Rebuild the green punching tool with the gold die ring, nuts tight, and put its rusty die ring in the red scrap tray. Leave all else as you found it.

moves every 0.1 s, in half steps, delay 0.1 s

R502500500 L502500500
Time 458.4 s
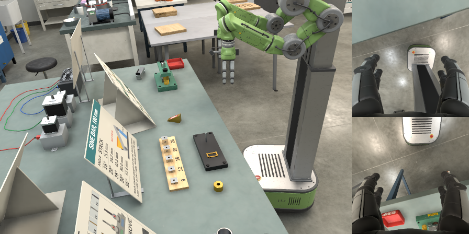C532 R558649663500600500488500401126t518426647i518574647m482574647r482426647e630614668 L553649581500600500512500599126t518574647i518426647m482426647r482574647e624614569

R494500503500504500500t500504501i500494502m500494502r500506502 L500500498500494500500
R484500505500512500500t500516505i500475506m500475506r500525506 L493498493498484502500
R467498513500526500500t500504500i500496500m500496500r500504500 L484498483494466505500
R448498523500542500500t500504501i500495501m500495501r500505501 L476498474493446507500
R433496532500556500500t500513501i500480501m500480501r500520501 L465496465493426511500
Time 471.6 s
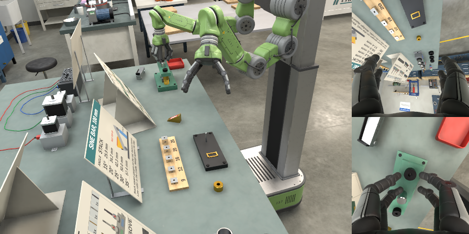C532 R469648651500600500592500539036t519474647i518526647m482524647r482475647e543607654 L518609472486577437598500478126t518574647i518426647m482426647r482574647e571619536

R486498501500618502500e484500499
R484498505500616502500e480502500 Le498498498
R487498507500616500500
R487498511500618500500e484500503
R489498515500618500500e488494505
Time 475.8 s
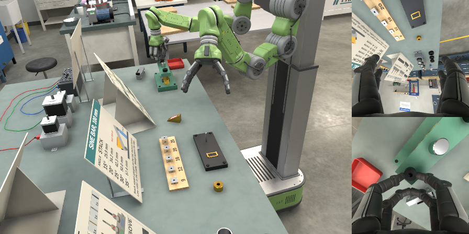C532 R462650658500600500451500413019t518483645i518518646m482505641r482496641e539601656 L517609472486577437598500478126t518574647i518426647m482426647r482574647e571619536

R506496481500382500500
R513496483500380500500t501536478i500450463r500535472e501496494
R515496485500380500500m500465473e503502494
R519496488500380500500i500450464e506504495
R521498492500380500500t500536479r500535473e510506495
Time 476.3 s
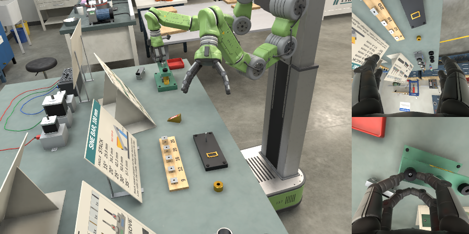C532 R463650652500600500556500417019t518483645i518518646m482505641r482496641e540599654 L517610472486577437598500478126t518574647i518426647m482426647r482574647e571619536

R524498498502382500500m500465474e510510497 Le496498498
R524496502502382500500e510512497 Le496496498
R523498506502382500500e510510501 Le498496500
R521498510500382500500t500535479i500452466m500466475r500534474
R520498516500382500500
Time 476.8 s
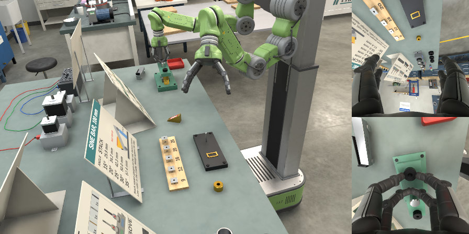C532 R468650650500600500599500515019t518482646i518518646m482505641r482496641e544602653 L518609471486577437598500478126t518574647i518426647m482426647r482574647e571619536

R516498519502382500500t500534480i499453467m500467476r500533475
R512498521502380500500
R508496523500384500500
R504496520500406502500
R501498516500432502500t501527486i499461477m500474483r500526482
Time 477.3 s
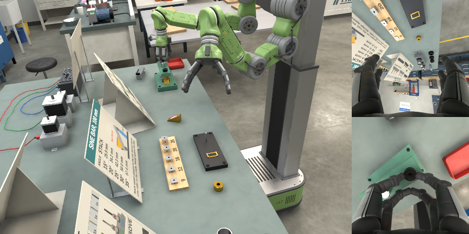C532 R472650653500600500531500595020t518482646i518518646m482505641r482496641e548598654 L518609472486577437598500478126t518574647i518426647m482426647r482574647e571619536

R499498510500464500500t500510497i500485495m500490496r500510496
Rt500499500i500500501m500500501r500500501e490536499
Rt500499500i500501500m500501500r500499500e492538499
R500498502502502502500t500502500i500499500m500499499r500501499
R502498502502504502500t500502499i500499499m500499498r500501498
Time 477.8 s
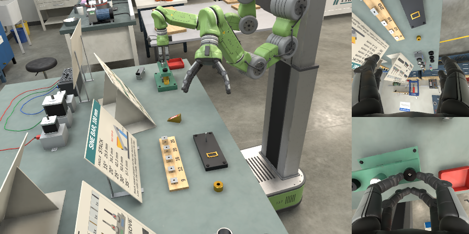C532 R472650655500600499500501600024t518479646i518520647m482507643r482494643e548599655 L518609472486577437598500478126t518574647i518426647m482426647r482574647e571619536

R502498500500510500500t500498499i500502499m500502499r500498499
R502494498500528500500t500494499i500506499m500512502r500487502
R499490494500552500500t501492500i500508500m500514504r500484504
R497490488498582500500t501495501i500504501m500514504r500485504
R495492484500604500500t501500501
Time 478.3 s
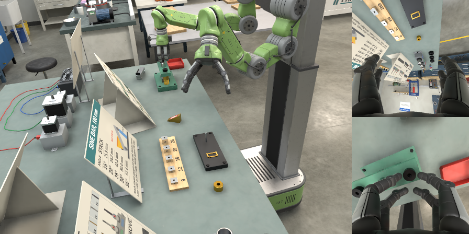C532 R472649654500600500523500597035t518474646i518525646m482516644r482484644e548600655 L518609472486577437598500478126t518574647i518426647m482426647r482574647e571619536

R493494485500614500500m500505501r500495501
R489498489500616500500t500502500
R485498493500616500500
R484500495500618500500
R484500499500618502500
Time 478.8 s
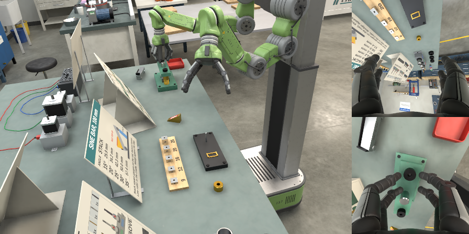C532 R468648651500600500596500528036t519474647i518526647m482525646r482475646e543605653 L518609472486577437598500478126t518574647i518426647m482426647r482574647e571619536

R486498505500616502500e482508502
R487498509500616500500e484496503
R487498513500616500500e482500504 Le498498500
R491498515500616500500e484504505 Le498496500
R493498517500616500500e493500507
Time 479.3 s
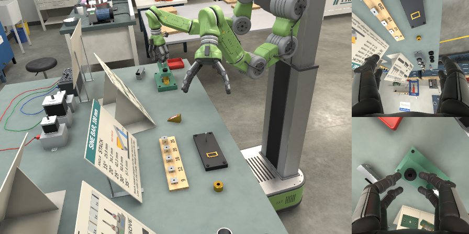C532 R464648652500600500568500427036t518474647i518526647m482525646r482475646e538607654 L518609472486577437598500478126t518574647i518426647m482426647r482574647e571619536

R497498516500616502500e497498506
R502500518500618502500e497504506 Le498498500
R506498520500618500500e501504508
R510498519498616500500e505500508
R513498515500616500500e508500505
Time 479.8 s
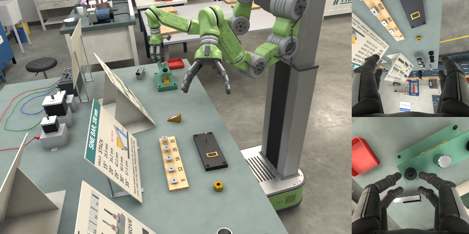C532 R463648657500600500464500407036t518474647i518526647m482525646r482475646e537607656 L518609472486577437598500478126t518574647i518426647m482426647r482574647e571619537

R515500513500616500500e510500503 Le496504496
R519500508500616500500e514500503
R520498504500618500500e514502501
R520500502500618500500e514504499
R520506498500612500500t500502500i500498500m500499501r500501501e514510499
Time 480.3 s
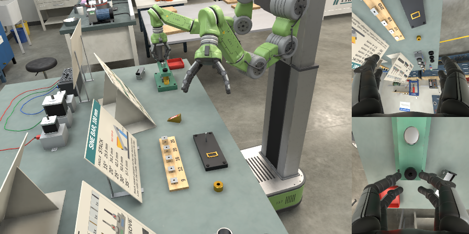C532 R467648660500600500401500490036t518474647i518526647m482525646r482475646e541607657 L518609472486577437598500478126t518574647i518426647m482426647r482574647e571619536

R516508497500592500500t500505499i500492498m500493499r500507499
R512508495500566500500t500502500i500497500m500499500r500502500
R506504497500536500500t500505500i500495500m500495500r500505500
Ri500497501m500496501r500504501
Rt500504500i500495500
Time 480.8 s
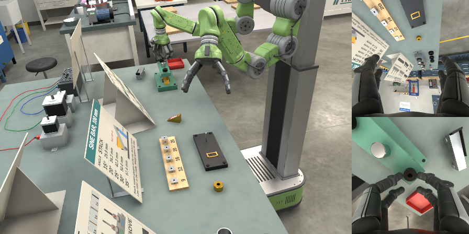C532 R470650659500600500420500560028t518477646i518521646m482522646r482479646e543611656 L518609472486577437598500478126t518574647i518426647m482426647r482574647e571619536

Rt500499500i500499500m500495500r500505500
Rt500516493i500477490m500479490r500522490
Rt500531484i500458474m500460474r500540474
Rt500541473i500447457m500453460r500547459
Rt500540474i500448458m500462468r500538467
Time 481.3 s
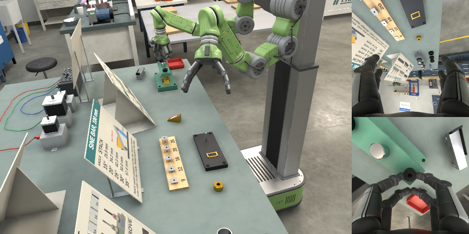C532 R470650659500600500420500560021t519481646i518518646m482505641r482495641e543611656 L518609472486577437598500478126t518574647i518426647m482426647r482574647e571619536

Rt500540474i500448458m500462469r500538468
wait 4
R502494500
hold
hold
R498494502498476500500
R494494505498446500500
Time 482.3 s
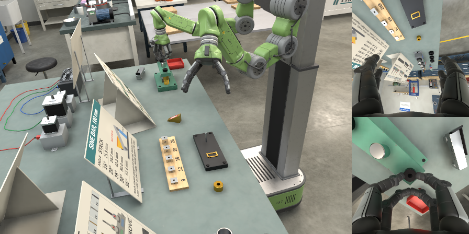C532 R470650659500600500419500558020t519482645i518518646m482504640r482496641e543611656 L518609472486577437598500478126t518574647i518426647m482426647r482574647e571619536

R488494505500416502500
R486494503500394502500
R484494499500384500500
R484494495500384500500e486468499 Le498502500
R487494493498382500500e490468497 Le498502498
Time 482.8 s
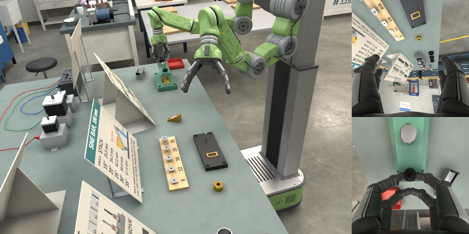C532 R465650660500600500408500462020t519482645i518518646m482504640r482496641e541605656 L518609472486577437598500478126t518574647i518426647m482426647r482574647e571619536

R489494489498382500500
R493494487500382500500
R497494484500382502500
R501494484500384500500
R505494484500384500500
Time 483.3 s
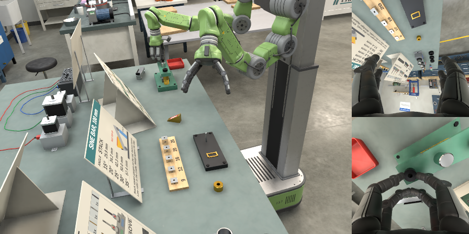C532 R462650656500600500483500402020t519482645i518518646m482504640r482496641e539600655 L517609472486577437598500478126t518574647i518426647m482426647r482574647e571619536

R509494483500382500500e499498494
R513494485500382500500e501508494
R515494489500382500500e504504496
R517494492502382500500e508502495
R520494496502382500500e510504497
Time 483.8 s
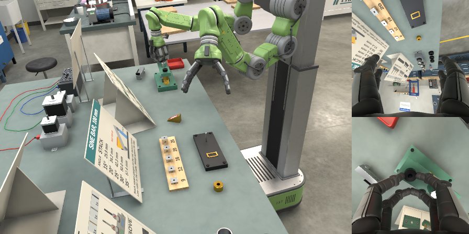C532 R464650651500600499581500441020t519482645i518518646m482504640r482496641e541599654 L518609472486577437598500478126t518574647i518426647m482426647r482574647e571619536

R522496500502382500500e510508499
R520494504500382500500e510508499
R521494508500382500500
R519496512502382500500
R516496517502382502500
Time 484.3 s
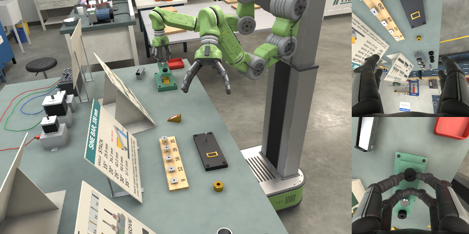C532 R469650651500600499588500547020t519482645i518518646m482504640r482496641e545601654 L518609472486577437598500478126t518574647i518426647m482426647r482574647e571620536

R514494519500382502500
R510494519502388500500
R506494518502408500500
R503494514500434502500t500531483i500456471m500469478r500531478
R501494510500464502500t500511496i500483493m500488494r500512494
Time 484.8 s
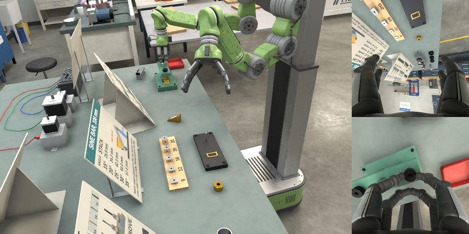C532 R472650655500600500510500600020t519482645i518518646m482504640r482495641e548599655 L518609472486577437598500478126t518574647i518426647m482426647r482574647e570620536

Rt500499500i500500501m500500501r500500501
R500496502500502500500t500499500i500501500m500501500r500499500
Rt500501499i500499500m500499499r500501499e490544499
R502498502500506500500t500501499i500499499m500499499r500501499
R502498500500510500500t500498499i500503499m500502499r500498499
